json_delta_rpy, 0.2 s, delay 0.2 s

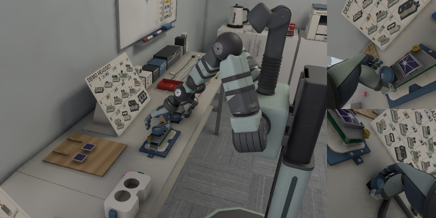R 447 -154 25, 0 1 -100, 98 19 0, 47, tips 13 9 105, 18 67 106, 3 70 105, -11 66 102. L 452 66 92, 0 0 -100, -98 -18 0, 67, tips 13 1 104, 18 -79 105, 4 -79 105, -10 -79 102. Base. Camera 46 1076 752, 31 -83 -47, -93 -37 3

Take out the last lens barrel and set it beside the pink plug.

{"right": {"position": {"x": -0.3, "y": -0.1, "z": 10.7}, "grip": 0.72, "thumb": {"thumb_x": -0.1, "thumb_y": -1.1, "thumb_z": 0.0}, "index": {"index_x": 0.0, "index_y": 2.6, "index_z": 0.1}, "middle": {"middle_x": 0.0, "middle_y": 2.2, "middle_z": 0.0}, "ring": {"ring_x": 0.0, "ring_y": 3.0, "ring_z": 0.0}}, "left": {"position": {"x": 0.0, "y": 0.4, "z": -1.0}, "grip": 0.67, "thumb": {"thumb_x": 0.0, "thumb_y": -2.4, "thumb_z": 0.0}, "index": {"index_x": 0.0, "index_y": 2.9, "index_z": 0.0}, "middle": {"middle_x": 0.0, "middle_y": 2.6, "middle_z": 0.0}, "ring": {"ring_x": 0.0, "ring_y": 2.7, "ring_z": 0.0}}}
